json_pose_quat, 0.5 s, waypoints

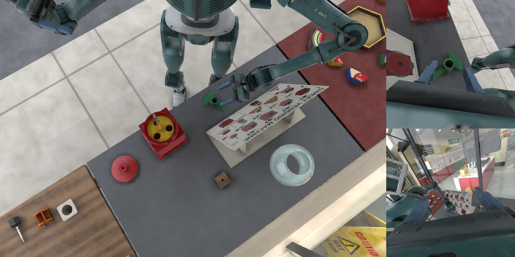R 329 -279 597, 20 98 -7, 98 -21 -8, 110. L 310 132 72, 16 -68 -71, -97 -23 0, 62. Base. Camera 734 52 1145, -24 -3 -97, -11 99 0
{"right": {"position": [0.329, -0.279, 0.597], "rotation": [0.451, -0.584, -0.440, -0.512], "gripper": 0.110}, "left": {"position": [0.310, 0.132, 0.072], "rotation": [0.236, 0.726, -0.574, 0.297], "gripper": 0.062}, "base": [0.000, 0.000, 0.000]}

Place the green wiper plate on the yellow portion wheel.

{"right": {"position": [0.329, -0.278, 0.597]}, "left": {"position": [0.318, 0.102, 0.022], "rotation": [0.233, 0.732, -0.566, 0.300]}}
